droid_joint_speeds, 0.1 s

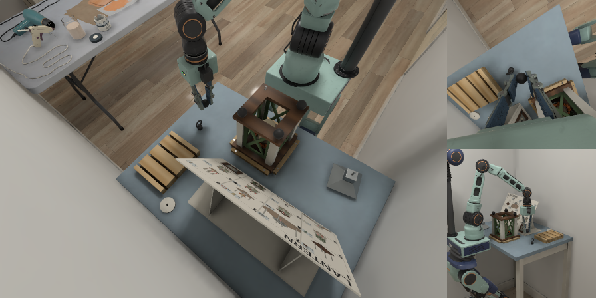R joints -12 11 -43 120 9 52 -112, 371 -180 124, 1 -1 -100, -97 24 -1, 26. Torso joints 283. Base. Camera 692 203 698, -33 -33 -88, -63 78 -6

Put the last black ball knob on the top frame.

[-0.35, -0.95, 0.29, 0.26, -0.74, 0.41, -0.39, 0.88, 0.000, 0.000, 0.000, 0.00]
